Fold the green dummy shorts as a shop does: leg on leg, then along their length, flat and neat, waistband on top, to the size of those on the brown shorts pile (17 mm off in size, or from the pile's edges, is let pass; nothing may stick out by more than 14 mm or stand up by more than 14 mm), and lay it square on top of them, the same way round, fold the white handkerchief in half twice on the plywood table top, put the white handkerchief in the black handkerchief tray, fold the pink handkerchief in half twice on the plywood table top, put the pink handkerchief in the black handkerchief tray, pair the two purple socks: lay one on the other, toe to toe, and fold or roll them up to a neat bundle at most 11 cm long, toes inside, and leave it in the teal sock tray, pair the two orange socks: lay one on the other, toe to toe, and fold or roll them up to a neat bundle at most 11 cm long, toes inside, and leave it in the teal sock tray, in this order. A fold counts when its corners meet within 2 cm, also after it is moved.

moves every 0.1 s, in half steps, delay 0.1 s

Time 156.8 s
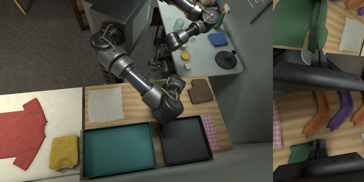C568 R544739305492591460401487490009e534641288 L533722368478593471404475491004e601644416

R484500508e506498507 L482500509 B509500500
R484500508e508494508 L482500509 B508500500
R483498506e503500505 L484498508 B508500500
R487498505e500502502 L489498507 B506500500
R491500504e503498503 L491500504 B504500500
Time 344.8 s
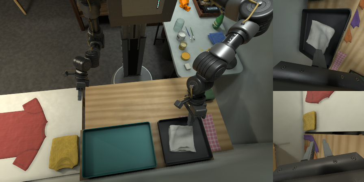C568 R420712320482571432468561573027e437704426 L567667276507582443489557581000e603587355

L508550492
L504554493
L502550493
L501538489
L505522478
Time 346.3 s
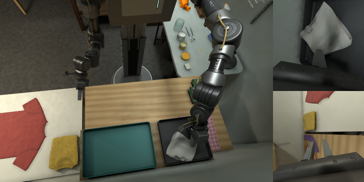C568 R420712321482571432468561572027e437704426 L572681254507582443489558581000e588605348

hold
L502506500
L501504504
R501500498 L501504520
L499504537
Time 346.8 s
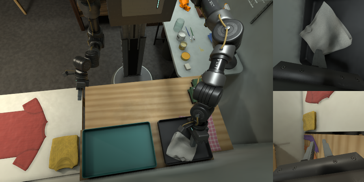C568 R420712321482571432468561573027e437704426 L572681254507582443490558581000e588605348

L499502546
L501502543
L499502537
L498502532
L497502530
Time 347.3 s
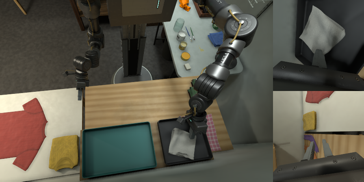C568 R420712321482571432468561573027e436704426 L572681264507582443490558581000e597600351

L500502531
L500502531
L501502527
L500502516
L500502508
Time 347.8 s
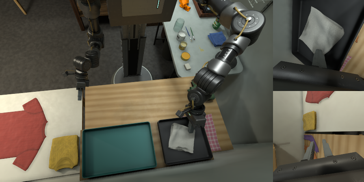C568 R420712321482571432468561573027e436704426 L572681270507582443490558581000e603598353

hold
hold
L500504515513500501500
L497504530523500502500
L497504536528500503500
L498502533526500504500
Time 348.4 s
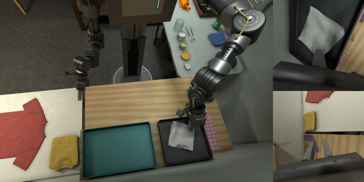C568 R420712321482571432468561573027e436704426 L572681273507586449489552585000e602597353

L499488521517500504500
L500472506
L502458493
L507454488
L512448476
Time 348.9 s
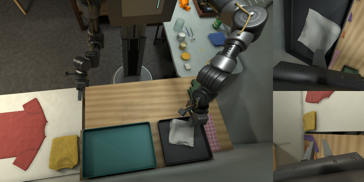C568 R420712320482571432468561573027e436704426 L572677277505591460488541591000e601593353

L515450471
L511468479
L506488490
hold
hold
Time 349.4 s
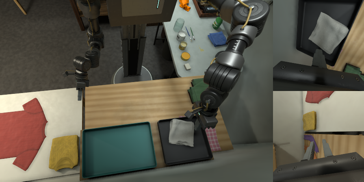C568 R420712320482571432468561573027e436704426 L574668272505591460488541591000e598589353

hold
hold
hold
L498500500
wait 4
L499500504 B502500500
L498500509 B504500500
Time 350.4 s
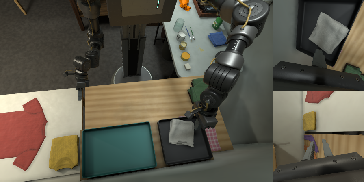C568 R420712320482571432468561573027e436704426 L574668272505591460488541591000e598589353

L499500511 B505500500
L499502513 B507500500
L496500517 B509500500
L497500521 B511500500
L496500524e512486507 B512500499
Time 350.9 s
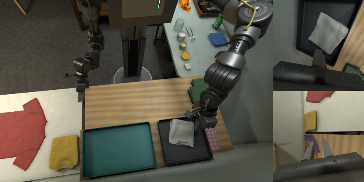C568 R420712317482571432468561573027e437704423 L574668272505591460488541591000e601588351

L494500526 B513500499
L495500528 B514500500
L496500532 B515500500
L494500533 B515500500
L494500534 B516500500
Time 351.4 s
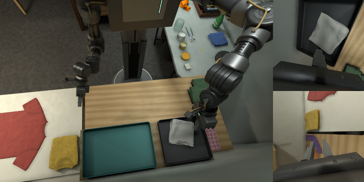C568 R421712310482571432468561573027e438704416 L574668272505591459488541591000e606585346

L494500534 B516500500
L494500534 B516500500
L492500533 B516500500
L494500533 B516500500
L493500531 B515500500
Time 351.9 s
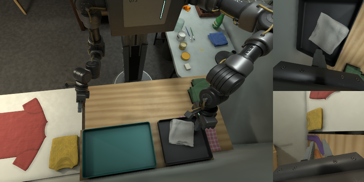C568 R423712302482571432468561573027e439704407 L574668272505591459488541591000e612583339

L495500530 B514500500
L495500528 B513500500
L496498526 B512500500
L495498522 B510500500
L497500519 B508500500
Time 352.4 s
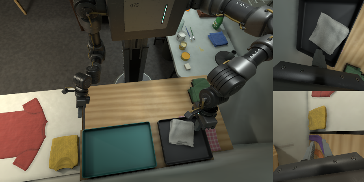C568 R424712294482571432468561573027e441704400 L574668271505591459488541591000e616582334

L496500517 B507500500
L497498513 B505500500
L498498507 B503500500
L499500504
hold
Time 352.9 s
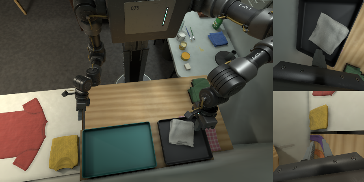C568 R425712291482571432468561573027e441704396 L574668271505591460488541591000e617582331

hold
hold
hold
L500500500500494502500
L500498500501486506500
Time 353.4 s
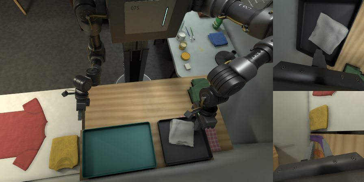C568 R425712291482571432468561573027e441704396 L574668272505591460488541591000e617582331

L500498500500476508500
L500498500501470510500
L500498502501468512500
L502498501501468512500
L502498500501468512500
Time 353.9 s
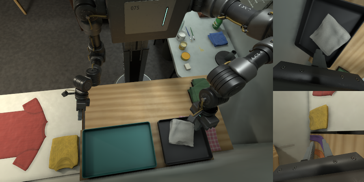C568 R425712291482571432468561573027e441704396 L574667272506592462465538586000e617583330

L502498500501468512500
L500498502501466512500
L500498502501466512500
L500498500501466512500
L502498500501468512500
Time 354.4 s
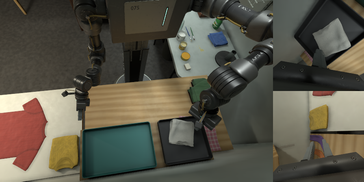C568 R425712291482571432468561573027e441704396 L574667272507593465438532572000e616584330

L502500500501468510500
L502500500499468511500
L500500500499468513500
L502498501501468512500e496490501
L502498501501466512500e492480502
